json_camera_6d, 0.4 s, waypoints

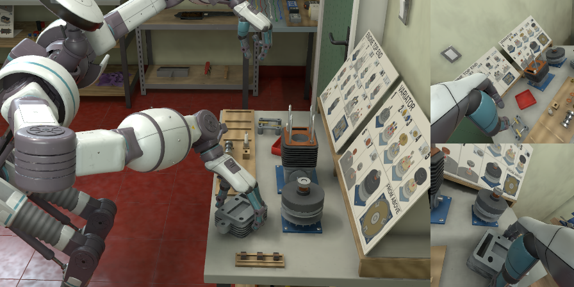R 64 183 1430, 1 87 49, 77 30 -56, 111, tips 21 -8 153, 30 124 155, 6 124 155. L 130 -292 1748, 1 87 49, -92 -18 35, 11, tips 21 -36 153, 23 -80 155, 9 -54 93. Base. Camera 896, -1 -87 -49
{"right": {"position": [0.064, 0.183, 1.430], "rotation": [0.634, -0.386, 0.670, 0.773, 0.301, -0.559], "gripper": 0.111, "thumb": [0.021, -0.008, 0.153], "index": [0.030, 0.124, 0.155], "middle": [0.006, 0.124, 0.155]}, "left": {"position": [0.130, -0.292, 1.748], "rotation": [-0.396, 0.453, -0.799, -0.918, -0.183, 0.351], "gripper": 0.011, "thumb": [0.021, -0.036, 0.153], "index": [0.023, -0.080, 0.155], "middle": [0.009, -0.054, 0.093]}, "base": [0.000, 0.000, 0.000]}

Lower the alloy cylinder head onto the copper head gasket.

{"right": {"position": [0.064, 0.183, 1.431], "rotation": [0.632, -0.391, 0.670, 0.775, 0.302, -0.555], "gripper": 0.079, "thumb": [0.022, 0.016, 0.154], "index": [0.030, 0.105, 0.155], "middle": [0.006, 0.111, 0.154]}, "left": {"position": [0.131, -0.292, 1.747], "rotation": [-0.388, 0.454, -0.802, -0.922, -0.180, 0.344], "gripper": 0.011, "thumb": [0.021, -0.035, 0.153], "index": [0.023, -0.081, 0.155], "middle": [0.009, -0.055, 0.093]}, "base": [0.000, 0.000, 0.000]}
